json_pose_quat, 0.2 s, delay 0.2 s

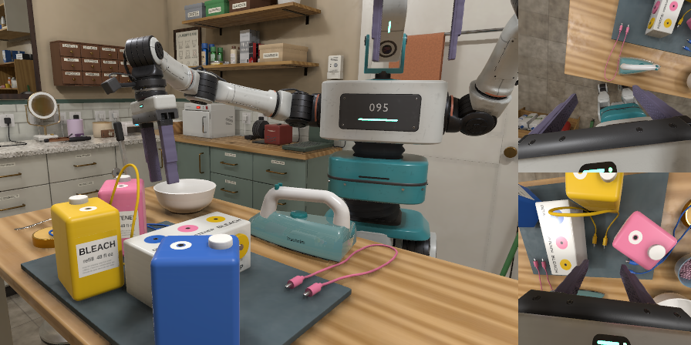R 540 -404 1043, 2 14 -99, -50 -86 -13, 73. L 366 72 1297, 0 0 -100, 0 -100 0, 128. Base. Camera 1211 70 1224, -91 -35 -21, -36 93 1
{"right": {"position": [0.540, -0.404, 1.043], "rotation": [0.072, -0.964, 0.257, 0.009], "gripper": 0.073}, "left": {"position": [0.366, 0.072, 1.297], "rotation": [0.000, 1.000, 0.001, 0.000], "gripper": 0.128}, "base": [0.000, 0.000, 0.000]}

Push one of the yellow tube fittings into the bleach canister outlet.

{"right": {"position": [0.601, -0.365, 0.965], "rotation": [-0.010, -0.966, 0.257, 0.031], "gripper": 0.024}, "left": {"rotation": [0.001, 1.000, 0.001, 0.000]}}
